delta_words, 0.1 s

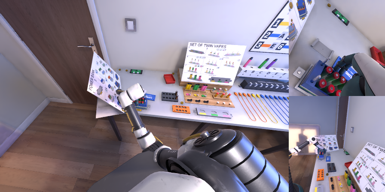R -34 584 471, 2 100 -1, 11 1 99, 62, tips 15 8 124, 24 85 125, 6 85 125, -10 41 62, -21 39 56. Base. Head -32 47. Camera 646, 1 75 66, 100 -2 0

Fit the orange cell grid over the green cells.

R right 5 up 40 away 4 close 6t500506500i500497500m500497500r500500504l500500503 B500500500 E500500
